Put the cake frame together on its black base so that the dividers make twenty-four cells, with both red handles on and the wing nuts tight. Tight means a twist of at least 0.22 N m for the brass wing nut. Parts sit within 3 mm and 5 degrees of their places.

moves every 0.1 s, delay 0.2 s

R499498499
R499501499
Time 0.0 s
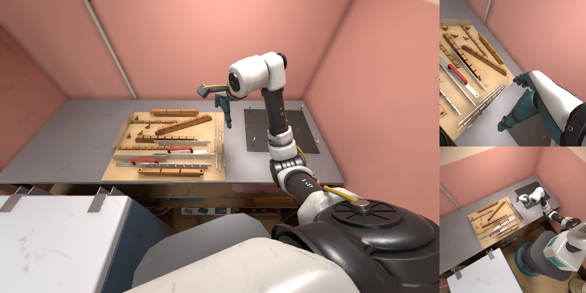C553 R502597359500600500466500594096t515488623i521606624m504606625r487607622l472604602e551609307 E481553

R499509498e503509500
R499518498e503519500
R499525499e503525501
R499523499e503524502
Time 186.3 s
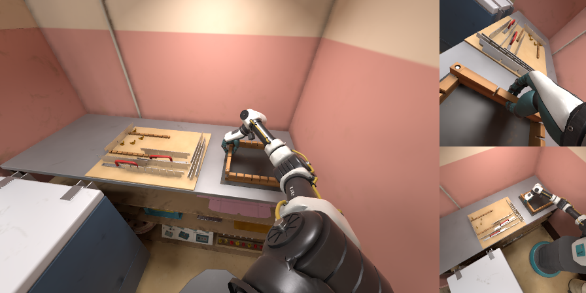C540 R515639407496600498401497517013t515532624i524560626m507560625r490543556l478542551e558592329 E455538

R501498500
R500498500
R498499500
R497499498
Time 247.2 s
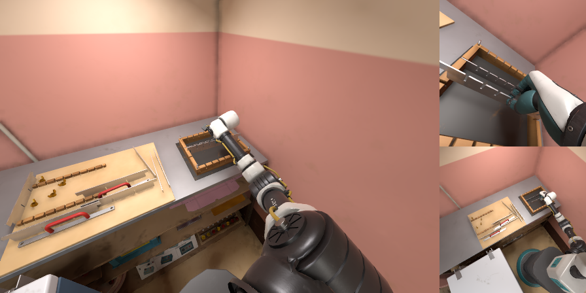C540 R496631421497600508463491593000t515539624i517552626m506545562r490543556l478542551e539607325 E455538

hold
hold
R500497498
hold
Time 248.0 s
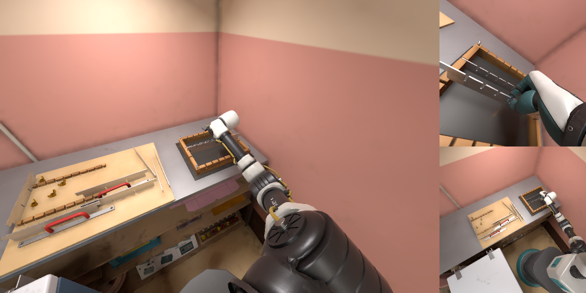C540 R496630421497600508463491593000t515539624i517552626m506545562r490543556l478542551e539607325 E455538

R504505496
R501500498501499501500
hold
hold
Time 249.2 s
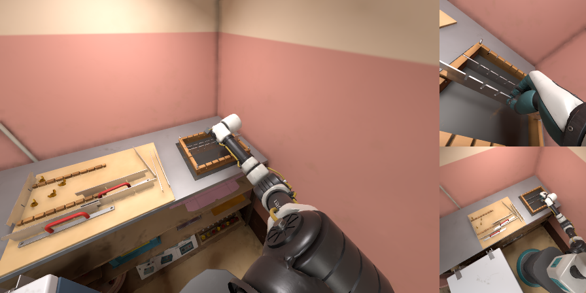C540 R497633421496599512461488591000t515539624i517552626m506545562r490543556l478542551e543609323 E455538

R500505498
R500507498
R500505498
hold
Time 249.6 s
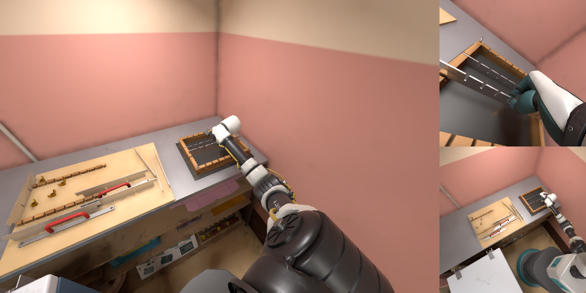C540 R497635421496599512461488591000t515539624i517552626m506545562r490543556l478542551e543609323 E455538

hold
hold
hold
hold
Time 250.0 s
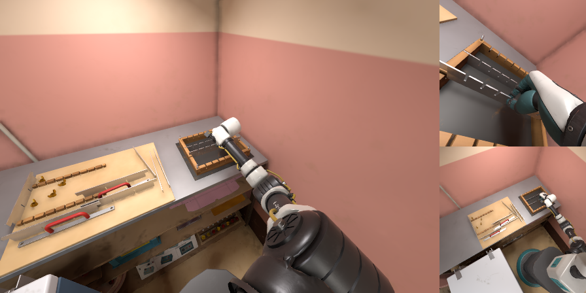C540 R497637421496599512461488591000t515539624i517552626m506545562r490543556l478542551e543610322 E455538

R500499499
R499501499
R499503498
R499503498
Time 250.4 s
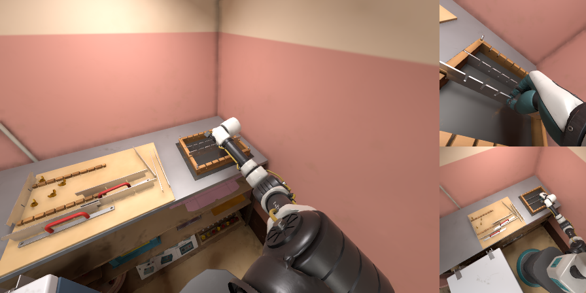C540 R497637421496599512461488591000t515539624i517552626m506545562r490543556l478542551e543610322 E455538

R500503498
R500502499
R500503499
R500503499
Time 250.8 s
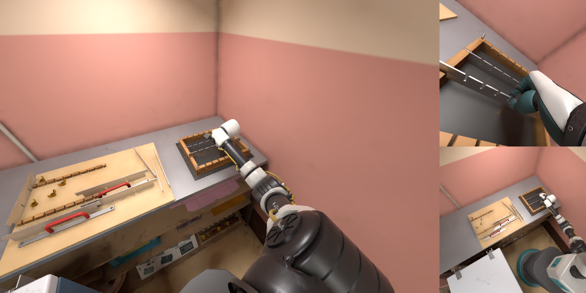C540 R496639421496599512461488591000t515539624i517552626m506545562r490543556l478542551e542610322 E455538

R500505498
R500507498
R500508498
R500507498
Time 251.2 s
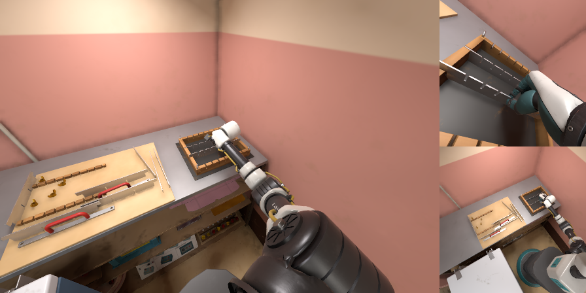C540 R497642421496599512461488591000t515539624i517552626m506545562r490543556l478542551e542611321 E455538

R500504499
R500500499
hold
hold
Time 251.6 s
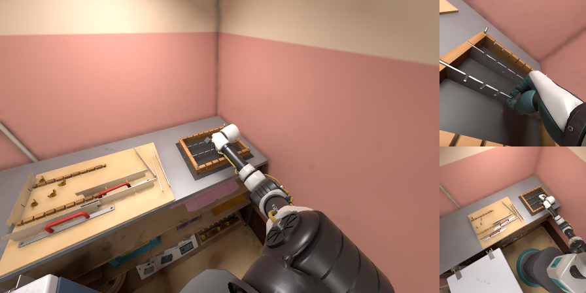C540 R496645421496599512461488591000t515539624i517552626m506545562r490543556l478542551e541612320 E455538

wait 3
Rt501505498i501496498
Rt500501500i500499500
Rt500498500i500502500
Rt500496500i499504500
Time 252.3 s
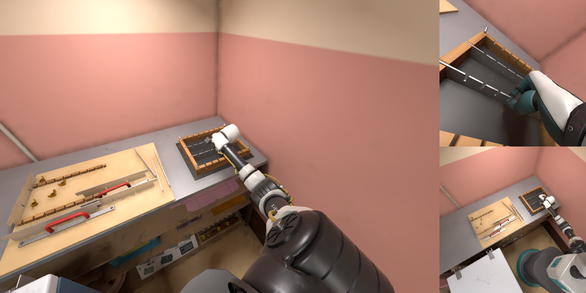C540 R496645421496599512461488591000t515539624i517552626m506545562r490543556l478542551e541612321 E455538

Rt500492500i499509500m500500502r500499502l500499501
Rt500493500i499508500m500497504r500499504l501497503
Rt500498500m500499505l500499504
Ri500501500m500499507r500499506l500499503
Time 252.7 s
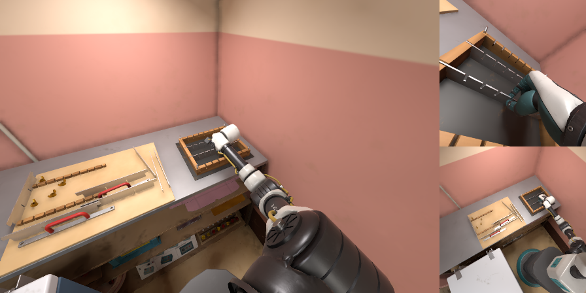C540 R497645421496599512461488591002t515534624i516556626m507545563r490542557l478542551e541612321 E455538

R500495498
R500489498m500501504r500499505l500500503
R500482499m500500502r500500502
R500475499m500500502r500500502l501501503
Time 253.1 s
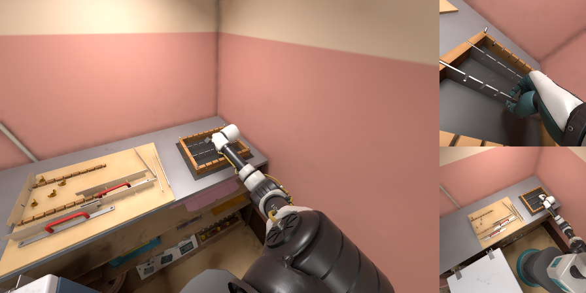C540 R496645421496599512461488591005t515532624i516561626m507543571r490541563l478539555e541612321 E455538

R500469499l501500502
R500462498m500500502
R500467498
R500481498l500499501
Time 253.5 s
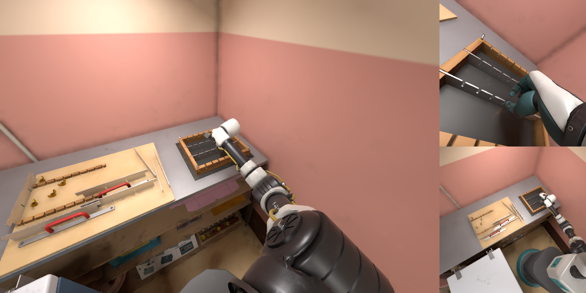C540 R497636421496599512461488591005t515532624i516561626m507544573r490540566l479540559e543610322 E455538

hold
hold
hold
hold
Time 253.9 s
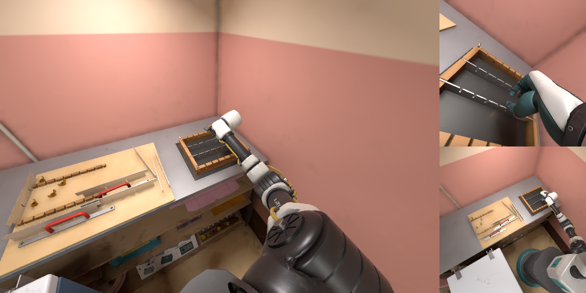C540 R497628421496599512461488591005t515532624i516561626m507543575r490540566l478539560e544607324 E455538

Rt500499500i500502500
Rt499490502i500513502m499501511
Rt499474502i502527502m498510531
Rt500463500i505536499m498541546
Rt501467497i505531496m500553537
Ri506518496m502547516
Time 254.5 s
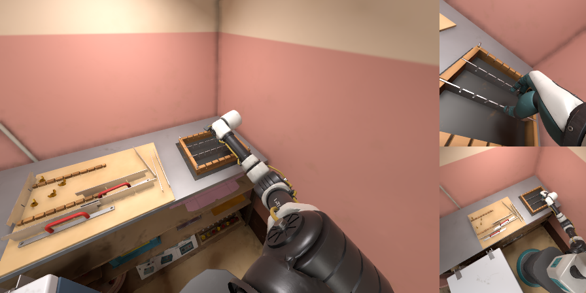C540 R497628421496599512461488591036t514515626i517582628m505548599r490540566l478539560e544607324 E455538

Rm502527502
Rt500497499
Ri501500500
hold
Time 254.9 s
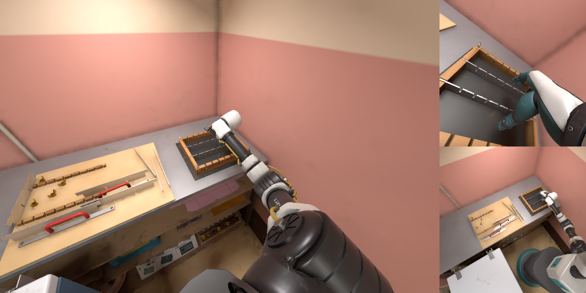C540 R497628421496599512461488591096t515488623i523606624m506605626r490540566l478539560e544607324 E455538

B500500502
B499498510
B497494522
B494491535
B493488547
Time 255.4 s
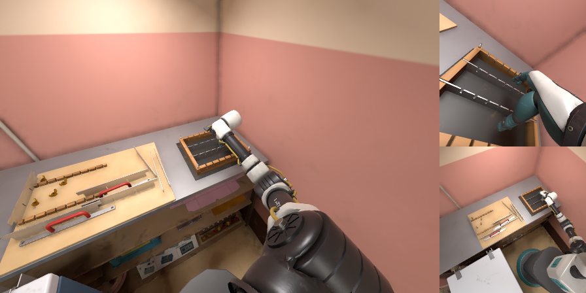C540 R497628421496599512461488591096t515488623i524606624m506606625r490540566l478539560e544607325 E455538

R501498499 B492486558
B491484567
B490482573
B490481575
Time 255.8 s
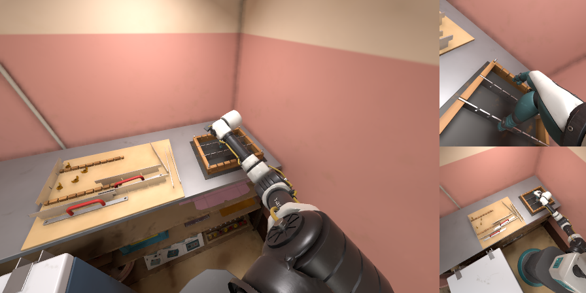C540 R497628421496599512461488591096t515488623i524606624m506606625r490540566l478539560e544607325 E455538

B490481577
B490481576
B491482572
B491483567
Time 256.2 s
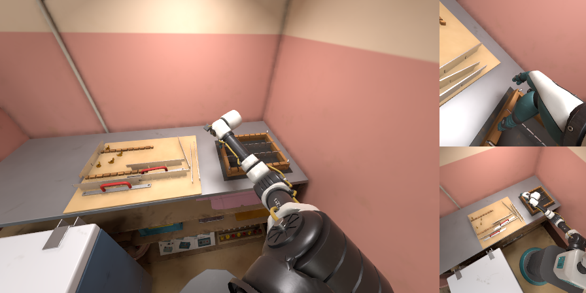C540 R497628421496599512461488591096t515488623i524606624m506606625r490540566l478539560e543607325 E455538

B492486558
B493488549
B495491536
B497494524
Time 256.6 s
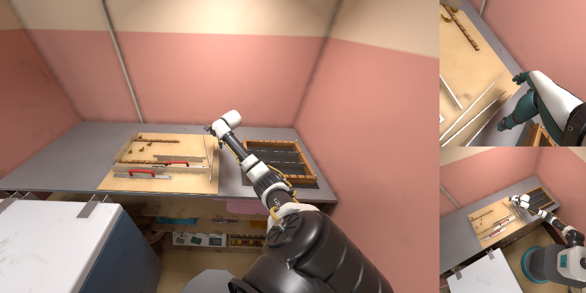C540 R496629421496599512461488591096t515488623i524606624m506606625r490540566l478539560e542607325 E455538

B499498510
hold
hold
hold
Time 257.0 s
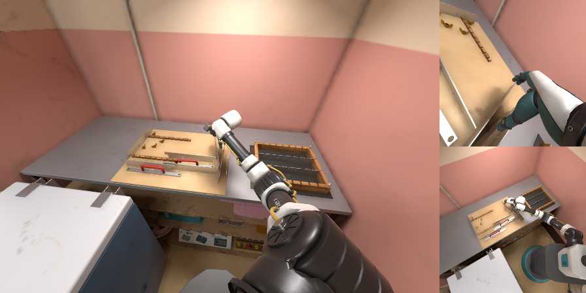C540 R496628421496599512461488591096t515488623i524606624m506606625r490540566l478539560e543607324 E455538

hold
hold
R484498492498507500500t500513502i500488502m500492500
R467498485497514499500t500517502i500483502m500488500
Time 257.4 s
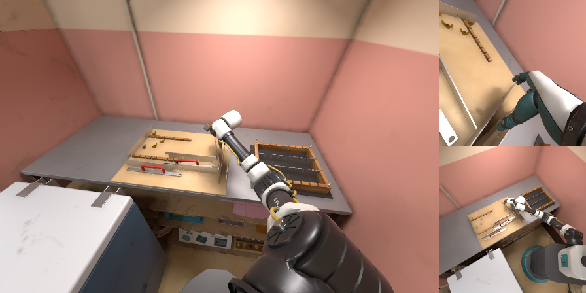C540 R497628421496599512461488591096t515488623i524606624m506606625r490540566l478539560e544607325 E455538

R456498481496517499500t500514501i500486501m500489500
R456498481496517499500t500510500i500490500m500488500
R458498481496517499500t500509500i500490500m500488500
R459498481496517499500t500512500i500490500m500488500
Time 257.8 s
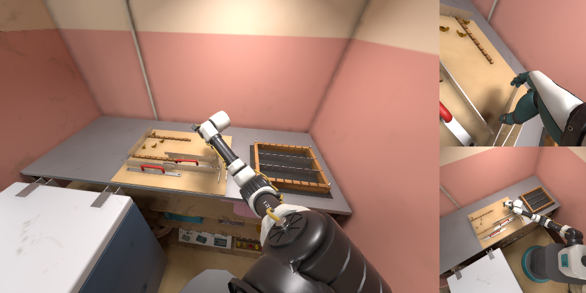C540 R486629416498600508475491596075t515503625i524590626m506595625r490540566l478539560e529611322 E455538

R459498481496517500500t500510500i500489500m500488500
R461500482497516500500t500509500i500488500m500488500
R471510486497512500500t500509500i500486500m500488500
R483518491498507500500t500510500i500487500m500487500
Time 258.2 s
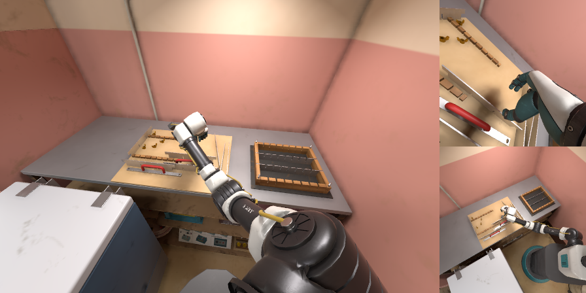C540 R470629409500600503499497600048t515516625i524577626m506580626r490540566l478539560e506612318 E455538

R494515496t500511499i500493499m500489499
R499506498500501500500t500505499i500496499m500494499
Rt500505500m500497500
Rt500499500i499500500m500501500
